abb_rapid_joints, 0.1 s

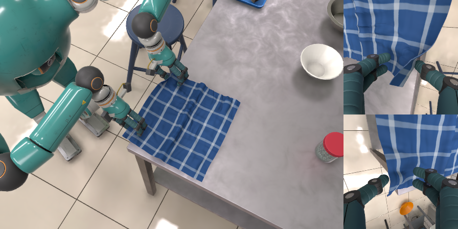R joints 119 32 -65 108 64 -96 80, 501 87 792, 42 14 -90, 85 28 44, 40, tips 0 -29 146, 12 28 147, -12 28 147. L joints 91 99 -45 139 -102 86 -94, 463 302 791, 39 13 -91, -87 -28 -41, 42, tips 0 31 145, 12 -25 147, -12 -30 147. Torso joints 260. Camera 852 -93 1723, -29 29 -91, 70 72 0
T_ROB_R: MoveAbsJ [119.1,31.9,-65.0,108.1,63.7,-96.2,79.6], vmax, fine, tool0;
T_ROB_R: g_MoveTo 39.7;
T_ROB_R: Set_thumb [0.0,-28.8,145.9];
T_ROB_R: Set_index [11.5,28.4,147.0];
T_ROB_R: Set_middle [-11.5,27.6,147.2];
T_ROB_L: MoveAbsJ [90.6,99.4,-45.3,139.2,-102.0,85.7,-94.5], vmax, fine, tool0;
T_ROB_L: g_MoveTo 41.5;
T_ROB_L: Set_thumb [0.0,31.3,145.2];
T_ROB_L: Set_index [11.5,-24.6,146.6];
T_ROB_L: Set_middle [-11.5,-30.2,146.6];
Set_torso [260.0];

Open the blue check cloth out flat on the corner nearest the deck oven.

T_ROB_R: MoveAbsJ [119.3,31.5,-64.5,106.7,65.6,-96.7,78.6], vmax, fine, tool0;
T_ROB_R: g_MoveTo 50.5;
T_ROB_R: Set_thumb [0.0,-33.8,145.9];
T_ROB_R: Set_index [11.5,33.6,146.5];
T_ROB_R: Set_middle [-11.5,34.1,146.7];
T_ROB_L: MoveAbsJ [91.0,99.0,-45.0,136.8,-98.0,86.0,-96.8], vmax, fine, tool0;
T_ROB_L: g_MoveTo 49.9;
T_ROB_L: Set_thumb [0.0,33.9,145.1];
T_ROB_L: Set_index [11.5,-33.3,146.7];
T_ROB_L: Set_middle [-11.5,-32.7,146.6];
